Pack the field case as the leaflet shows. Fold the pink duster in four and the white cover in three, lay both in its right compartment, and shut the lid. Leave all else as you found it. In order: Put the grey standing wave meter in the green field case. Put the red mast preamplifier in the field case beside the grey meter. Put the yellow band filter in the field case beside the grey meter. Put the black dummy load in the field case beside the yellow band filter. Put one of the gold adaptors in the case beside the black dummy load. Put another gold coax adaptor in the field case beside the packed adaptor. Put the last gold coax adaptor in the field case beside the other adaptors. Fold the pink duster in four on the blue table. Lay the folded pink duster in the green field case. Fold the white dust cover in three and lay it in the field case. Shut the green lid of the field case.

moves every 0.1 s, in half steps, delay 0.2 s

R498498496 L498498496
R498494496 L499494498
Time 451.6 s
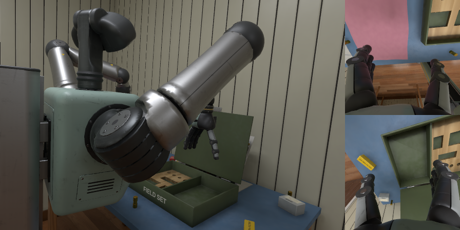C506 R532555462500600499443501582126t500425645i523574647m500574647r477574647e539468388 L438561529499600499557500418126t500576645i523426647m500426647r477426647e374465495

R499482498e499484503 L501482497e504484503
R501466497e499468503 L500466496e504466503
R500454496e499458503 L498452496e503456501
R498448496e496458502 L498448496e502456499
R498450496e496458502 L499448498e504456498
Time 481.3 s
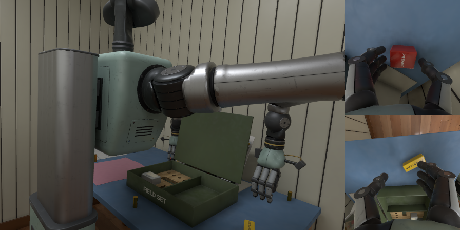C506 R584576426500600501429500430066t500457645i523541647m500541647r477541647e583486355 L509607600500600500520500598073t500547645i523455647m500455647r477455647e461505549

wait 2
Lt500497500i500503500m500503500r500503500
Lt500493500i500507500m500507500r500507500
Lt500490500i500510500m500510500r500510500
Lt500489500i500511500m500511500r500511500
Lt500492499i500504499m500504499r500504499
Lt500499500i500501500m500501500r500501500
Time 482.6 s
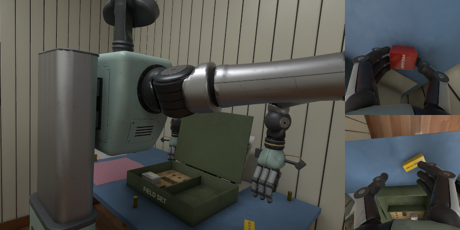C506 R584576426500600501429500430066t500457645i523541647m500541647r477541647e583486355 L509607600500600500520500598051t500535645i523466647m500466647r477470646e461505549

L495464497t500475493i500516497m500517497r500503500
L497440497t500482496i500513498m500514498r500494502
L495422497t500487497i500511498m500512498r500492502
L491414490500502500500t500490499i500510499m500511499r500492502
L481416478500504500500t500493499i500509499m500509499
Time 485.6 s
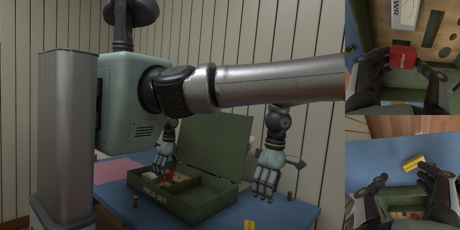C506 R584576426500600501429500430066t500457645i523541647m500541647r477541647e583486355 L499594494500600500571500571051t500535645i523466647m500465647r477472646e462487548

L498510499500500500500
hold
hold
hold
hold
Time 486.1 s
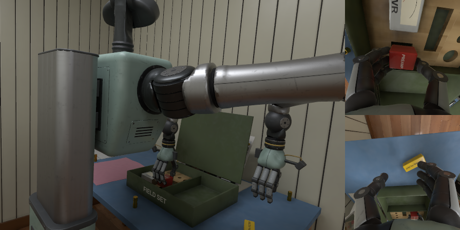C506 R584576426500600501429500430066t500457645i523541647m500541647r477541647e583486355 L499598494500600500571500571051t500534645i523466647m500465647r477472646e463491548

hold
L494504500499498498500
L491508498499496496500
L494512500
L496510501
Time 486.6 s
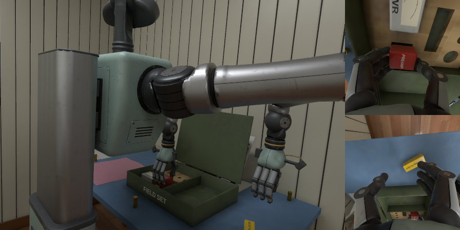C506 R584576426500600501429500430066t500457645i523541647m500541647r477541647e583486355 L498599494501600499570500572051t500535645i523466647m500465647r477472646e462492548

L498506501
hold
hold
hold
hold
hold
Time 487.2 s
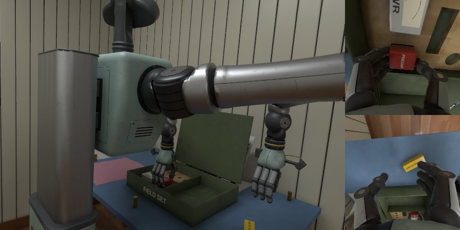C506 R584576426500600501429500430066t500457645i523541647m500541647r477541647e583486355 L498601494501600499569500572051t500535645i523466647m500465647r477472646e462493548

hold
L496498501
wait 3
L498500499
L499504498501500502500
L499506498
L498506499
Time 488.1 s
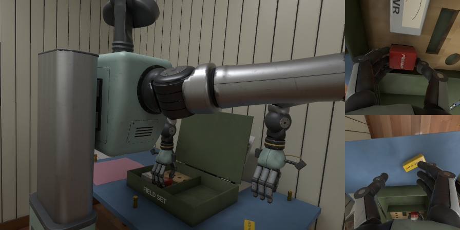C506 R584576426500600501429500430066t500457645i523541647m500541647r477541647e583486355 L498601494501600499569500572051t500535645i523466647m500465647r477472646e462494548

L496510499
L496512499
L498516501t500492498r500498500
L498516501
L501512502t500491498i500509499m500511498r500500501
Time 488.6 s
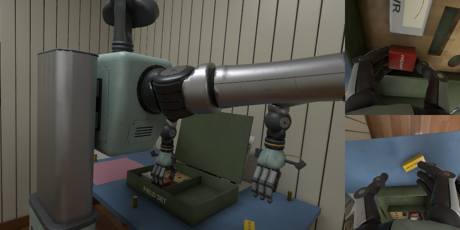C506 R584576426500600501429500430066t500457645i523541647m500541647r477541647e583486355 L498604494500600500570500572051t500534645i523466647m500465647r477471646e463496548

Lt500487498i500510499m500513498r500503500
L498504501t500485497i500512498m500515497r500505499
Lt500485497i500513498
Lr500503499
Lt500486498i500512498r500501500
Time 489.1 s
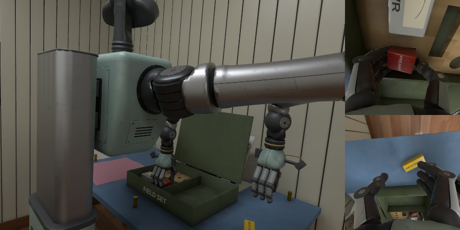C506 R584576426500600501429500430066t500457645i523541647m500541647r477541647e583486355 L498605494501600500570500572051t500534644i523466647m500464647r477472646e463497548

Lt500487498m500514497
Li500511498
Lt500488498
L500500500
L500498500498498501500r500501500
L499498498500496500500t500488498r500499500
L499498496502494501500
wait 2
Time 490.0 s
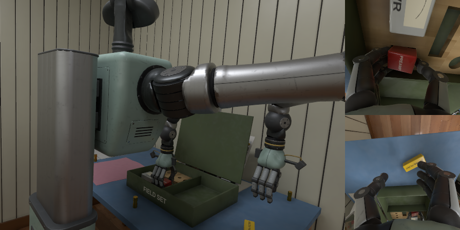C506 R584576426500600501429500430066t500457645i523541647m500541647r477541647e583486355 L498605493500600501568499574051t500534645i523466647m500465647r477472646e464496547

hold
hold
hold
L493498498
L491498496
hold
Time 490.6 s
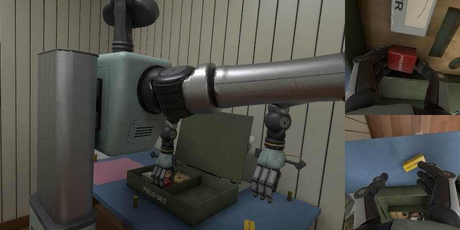C506 R584576426500600501429500430066t500457645i523541647m500541647r477541647e583486355 L498604493500600501567500574051t500535645i523466647m500465647r477472646e464496547

hold
Li500509498m500512498
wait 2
L498502501496500501500
L499504502493500504500
L499504504491500507500
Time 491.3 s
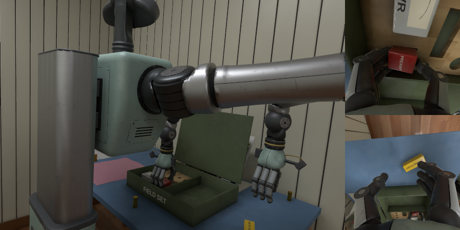C506 R584576426500600501429500430066t500457645i523541647m500541647r477541647e583486355 L497605493499600500567501574051t500535645i523467646m500465646r477472646e464497548

L501502504491500507500
L501502502493500506500
L500502500493500506500
L498504501495500505500
L498506501495500504500
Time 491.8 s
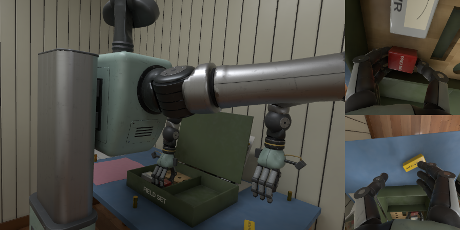C506 R584576426500600501429500430066t500457645i523541647m500541647r477541647e583486355 L498605494493600493567510574051t500535645i523467646m500465646r477472646e462498549

L498508501497500503500
Lt500486498r500501500
hold
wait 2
L496504499t500493499i500505500m500507499
L496500499t500501500i500501500m500501500r500500499
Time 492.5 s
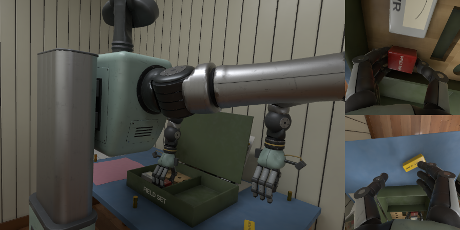C506 R584576426500600501429500430066t500457645i523541647m500541647r477541647e583486355 L498605494492599492567511574051t500534644i523466646m500465647r477472646e462498549

Li500499500m500499500r500499500
hold
Lt500501500i500499500m500499500r500498501
Lt500502500i500499500m500499500r500498500
Lt500506500i500495500m500495500r500494500
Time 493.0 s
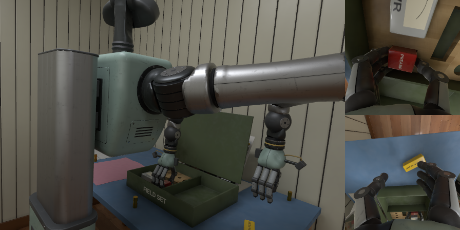C506 R584576426500600501429500430066t500457645i523541647m500541647r477541647e583486355 L498605494492599491567512574054t500535644i523464647m500463647r477471646e462498549

Lt500509500i500494500m500494500r500489500
Lt500510501r500489500
Lt500510501i500498500m500499500r500493500
Lt500509501m500501500
hold
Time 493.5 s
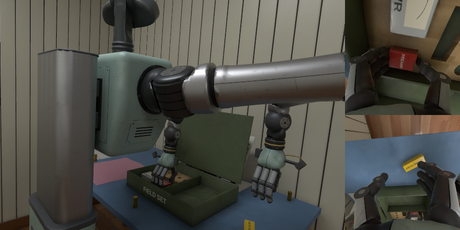C506 R584576426500600501429500430066t500457645i523541647m500541647r477541647e583486355 L498605494491599491567512574065t500541644i523459647m500457647r477460646e462498549

Lt500507500
Lm500501500
R496498501500502500500t500502500i500498500m500498500r500498500 L499500502
R494502500500512500500t500505500i500495500m500495500r500495500 L499484502
R489508497500526500500 L498466501
R482512497500540500500t500505500i500495500m500495500r500495500 L498452499t500497500e494464502
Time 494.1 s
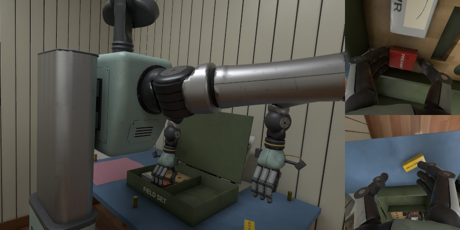C506 R584576426499600501426500433063t500459645i523539647m500539647r477539647e583486355 L498604494491599491567512574071t500547645i523459647m500459647r477459646e461497549

R478514496500550500500t500504500i500498500m500498500r500498500 L494442500t500495500e488456503
R478516496498558501500t500514498i500493499m500493499r500493499 L490432509e477452507
R478516496498560501500t500501500i500499500m500499500r500499500 L482430524e460452512
R474520495500560500500t500499500 L463444554501502498500t500498500
R471526494500562500500 L448466579503504497500
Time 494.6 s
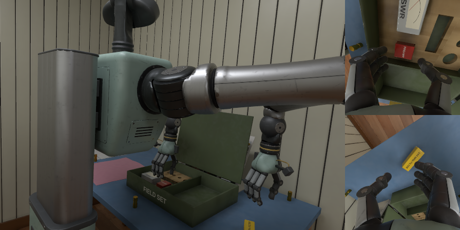C506 R579580425500600500403500475046t500469644i523532646m500532646r477533646e584488356 L496588496492599491566512574067t500544645i523459647m500459647r477459646e456485550

R472526496500562500500e504504505 L437478593505502496500
R476530496500560500500 L434482598505502496500
R480538497500546500500 L434482598505502495500
R484546496500532500500 L435482600505502496500e381496505
R491544498500516500500 L438482595505504496500e391498496
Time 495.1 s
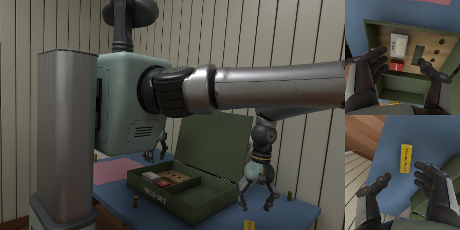C506 R573589424500600500404500527052t500465645i523534647m500534647r477534647e585491357 L481581521496600495569507572066t500543645i523459647m500459647r477459646e424481557

R497538497 L439484592505504496500e395508490
R499524498 L440484590505502496500e404514486
R498506499 L446484580505502496500e420514483
L457488562
L470492542504500499500
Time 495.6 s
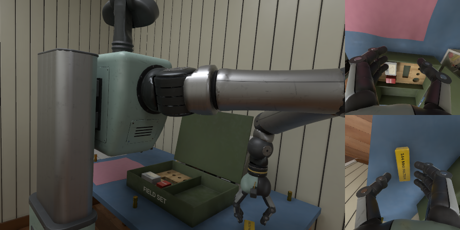C506 R572597424500600500406500534052t500465645i523534647m500534647r477534647e586493359 L465576546500600498571501571066t500543645i523459647m500459647r477459646e396484554

L485496521
hold
hold
hold
hold
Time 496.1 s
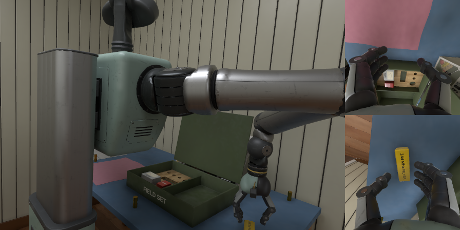C506 R572597424500600500406500534052t500465645i523534647m500534647r477534647e586493359 L461576552500600500571500571066t500543645i523459647m500459647r477459646e391485552

hold
L499498498
R498500501 L501498498
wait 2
R498498499
hold
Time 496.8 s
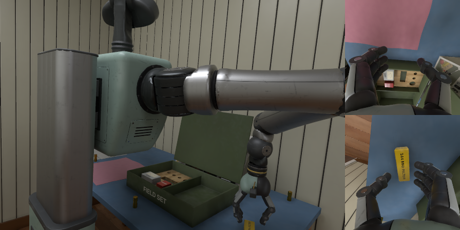C506 R572598424500600500406500534052t500465645i523534647m500534647r477534647e586493359 L461576551500600500571500571066t500543645i523459647m500459647r477459646e391485552

R497506497
R492518494500498500500
R491528492e502520499
R495532495e502526499
R497532497
R499530498
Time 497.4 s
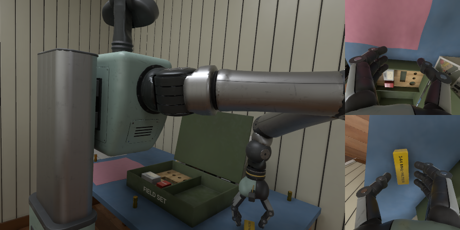C506 R570602423500600500406500533052t500465645i523534647m500534647r477534647e586497359 L461576551500600500571500571066t500543645i523459647m500459647r477459646e391485552

R500522500
hold
hold
hold
hold
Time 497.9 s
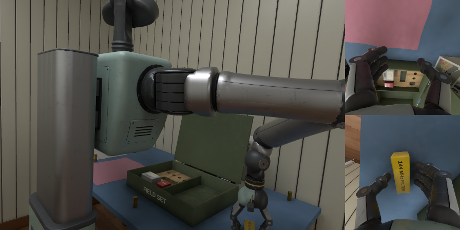C506 R570608423500600500406500533052t500465645i523534647m500534647r477534647e587499361 L461576551500600500571500571066t500543645i523459647m500459647r477459646e391485552

hold
Rt500503500i500496500m500496500r500496500
Rt500507500i500493500m500493500r500493500
Rt500510500i500490500m500490500r500490500
Rt500511500i500489500m500489500r500489500
Rt500508498i500496499m500496499r500495499
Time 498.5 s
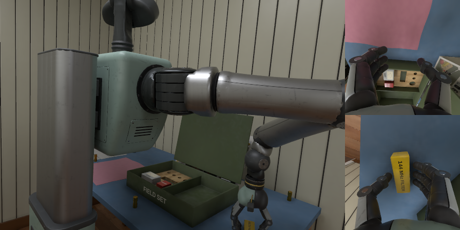C506 R570608423500600500406500533041t500470645i523528647m500528647r477528647e587499361 L461576551500600500571500571066t500543645i523459647m500459647r477459646e391485552

Rt500500501i500499500m500499500r500499500
Rt500506499i500496499m500496499r500496499
Rt500518494i500489497m500489497r500489497
Rt500529487i500484495m500483495r500483495
Rt500530485i500483494m500483494r500483494
R498490499t500529487i500484495m500484495r500484495
R498474499t500527488
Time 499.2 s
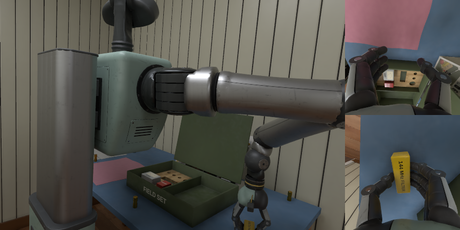C506 R570608423500600500406500533028t500477644i523522646m500522646r477522646e587499361 L461576551500600500571500571066t500543645i523459647m500459647r477459646e391485552

R499454498t500526489
R499438498i500485495
R498434499m500485495r500485495
R498434499
R498442499
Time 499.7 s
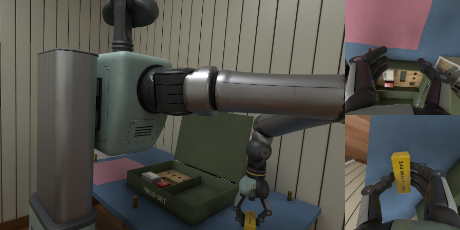C506 R570596423500600500406500533028t500477644i523522646m500522646r477522646e585496357 L461576551500600500571500571066t500543645i523459647m500459647r477459646e391485552

R499456498
R500472500e499484498
R498486499t500525489
hold
hold
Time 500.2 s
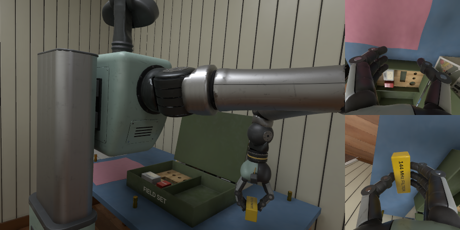C506 R570586423500600500406500533028t500477644i523522646m500522646r477522646e584492355 L461576551500600500571500571066t500543645i523459647m500459647r477459646e391485552

hold
B504502500
R500498500 B514507500
B527513501
B539519501
B545522501
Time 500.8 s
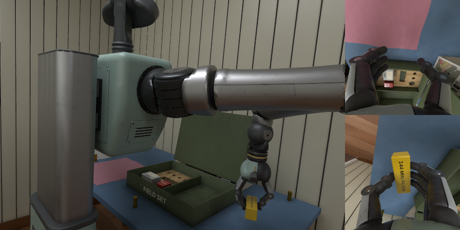C506 R571585426500600500406500533028t500477644i523522646m500522646r477522646e586492361 L462575554500600501571499571066t500543645i523459647m500459647r477459646e393485558

B543521501
B536518501
B523512500
L494490485
hold
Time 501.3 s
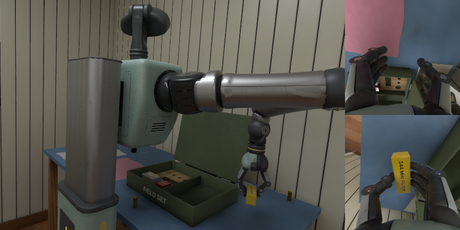C506 R580586451500600499406500533028t500477644i523522646m500522646r477522646e594492383 L470576579500600499571501571066t500543645i523459647m500459647r477459646e399485579

hold
hold
hold
hold
hold
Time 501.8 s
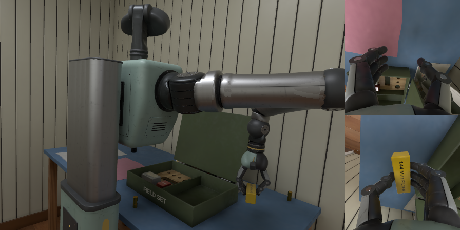C506 R579586450500600500406500533028t500477644i523522646m500522646r477522646e594492383 L470575578500600500571500571066t500543645i523459647m500459647r477459646e400485579

hold
R496496495502500499500
hold
R497496503500498500500
R483490515498492501500
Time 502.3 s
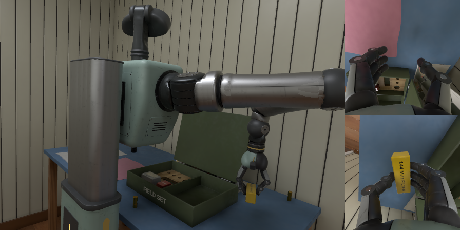C506 R579586450500600500406500533028t500477644i523522646m500522646r477522646e593492382 L470575578500600500571500571066t500543645i523459647m500459647r477459646e400485579

R466484528500486500500
R447474542500480500500
R434468554500474500500e518454593
R426470562500470500500e513442613
R421474566500468500500e506450623
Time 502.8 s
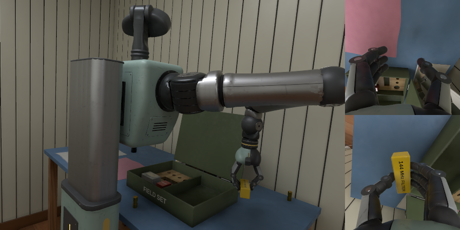C506 R571582458500600500402500521028t500477644i523522646m500522646r477522646e597486397 L470576579500600500571500571066t500543645i523459647m500459647r477459646e400485579

R418486569500466500500e498466634
R416496569500466500500e492482635
R418504569500466500500e482490634
R418508569501466502500e470494629
R417508567501468502500
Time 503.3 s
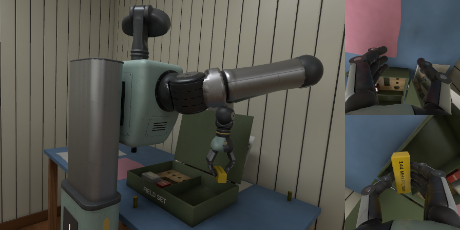C506 R549578477500600499401500490028t500477644i523522646m500522646r477522646e596477433 L470576579500600500571500571066t500543645i523459647m500459647r477459646e400485579

R418508569502468499500
R418508569502466499500
R420508568502466499500
R420508568501466502500e436506591
R419510566501468502500e430506584
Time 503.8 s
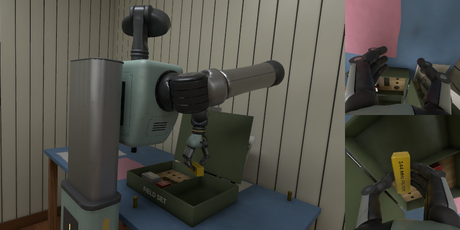C506 R527581496500600499409500459028t500477644i523522646m500522646r477522646e582478465 L470576579500600500571500571066t500543645i523459647m500459647r477459646e400485579

R421510566502468499500e427508579
R428512560502470499500e430514568
R443522547502476501500e441516550
R461532532502484501500e458522535
R480542516
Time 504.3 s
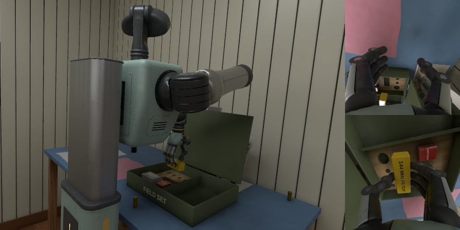C506 R506585514500600499424500434028t500477644i523522646m500522646r477522646e563481485 L470576579500600500571500571066t500543645i523459647m500459647r477459646e400485579

R495548504500498500500
R499544498
R501530498e505534503
R501514496
hold
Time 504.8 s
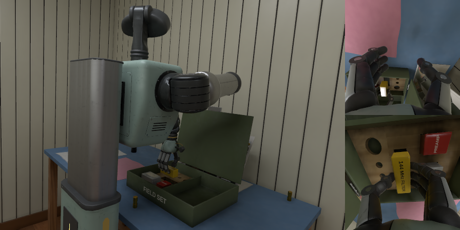C506 R502597518500600499428500430028t500477644i523522646m500522646r477522646e559490489 L470576579500600500571500571066t500543645i523459647m500459647r477459646e400485579

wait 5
R501498498
hold
hold
hold
R503504497499500502500
R506512498497498505500
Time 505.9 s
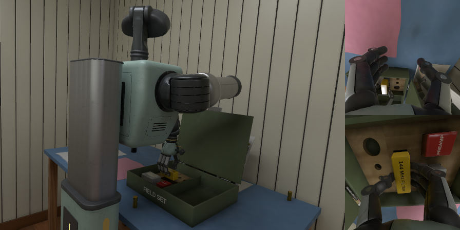C506 R502598518500600499428500431028t500477644i523522646m500522646r477522646e560491489 L470576579500600500571500571066t500543645i523459647m500459647r477459646e400485579

R504514499497498505500
R501510498
R499504498
hold
R499498498
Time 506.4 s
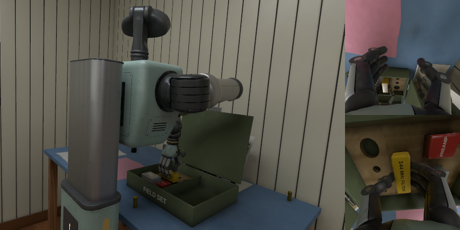C506 R503601518497600497429496430028t500477644i523522646m500522646r477522646e561493488 L470576579500600500571500571066t500543645i523459647m500459647r477459646e400485579

hold
hold
R499500498
R498500499499502498500
R498500499
hold
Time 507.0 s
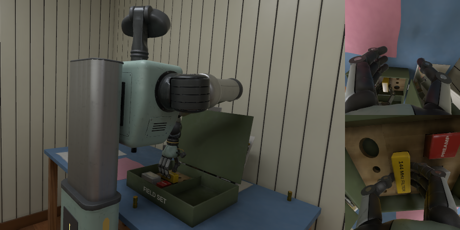C506 R503602518498600497428497430028t500477644i523522646m500522646r477522646e561494488 L470576579500600500571500571066t500543645i523459647m500459647r477459646e400485579

hold
hold
Rt500524490i500484495
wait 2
R499498496
R501498496501500502500
R501502496
R501506498
R499508498
